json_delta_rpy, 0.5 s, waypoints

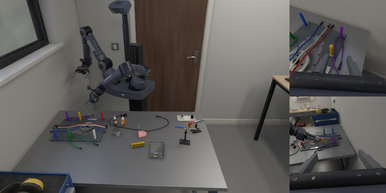R 237 -385 244, 90 30 -33, 32 -95 1, 110. L 466 -113 126, 52 -52 -68, -71 -70 -1, 48. Base. Camera 1440 993 972, -76 -43 -49, -48 88 -3

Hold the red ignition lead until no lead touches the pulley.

{"right": {"position": {"x": 0.2, "y": -0.3, "z": 0.0}, "rotation": {"roll": -0.1, "pitch": 0.0, "yaw": 0.0}}, "left": {"position": {"x": 138.9, "y": -73.2, "z": 8.8}, "rotation": {"roll": 1.3, "pitch": 1.6, "yaw": -17.8}}, "base": {"forward": 0.0, "left": -0.1, "turn_left": 0.0}}
